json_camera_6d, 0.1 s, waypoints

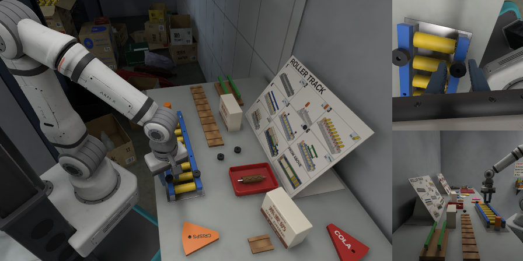R -81 147 741, 1 72 69, -86 36 -35, 33. Base. Camera 683, -1 -72 -69
{"arm": {"position": [-0.081, 0.147, 0.741], "rotation": [0.502, 0.594, -0.629, -0.865, 0.356, -0.355], "gripper": 0.033}, "base": [0.000, 0.000, 0.000]}

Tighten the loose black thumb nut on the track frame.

{"arm": {"position": [-0.081, 0.147, 0.742], "rotation": [0.776, 0.431, -0.461, -0.631, 0.543, -0.554], "gripper": 0.033}, "base": [0.000, 0.000, 0.001]}
